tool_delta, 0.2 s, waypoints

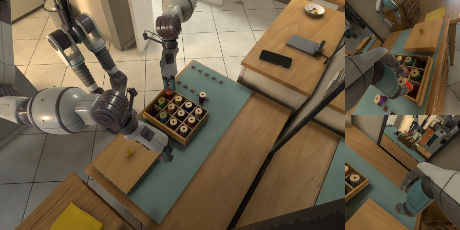R -65 716 290, -1 100 1, 89 1 -46, 42, tips 21 27 153, 30 89 154, 6 89 154. L -29 763 633, -1 100 1, -13 -1 99, 23, tips 21 -36 153, 30 -79 155, 6 -80 155. Camera 899, -1 85 52, 100 1 0

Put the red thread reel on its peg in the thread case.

R501499500500500499501t500500500i501500500m500500500 L501500510500500500486t500493498i500502499m500505498
